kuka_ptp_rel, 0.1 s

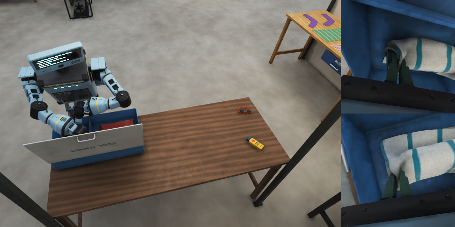R joints 122 -12 -114 50 -78 94 -31, 556 3 97, -6 -37 -93, -100 2 6, 9. L joints 114 29 -98 128 -108 64 13, 364 6 99, 9 -36 -93, 100 2 9, 6. Torso joints 399. Base. Camera 1553 394 1488, -63 18 -75, 25 97 3

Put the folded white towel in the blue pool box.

R: PTP_REL {A1 -0.57, A2 -0.52, A3 0.05, A4 -0.75, A5 -0.24, A6 -0.66, A7 -0.47}
R: GRIP(5.5)
L: PTP_REL {A1 -0.36, A2 0.43, A3 -0.51, A4 -0.13, A5 -0.18, A6 0.11, A7 -0.51}
L: GRIP(4.6)
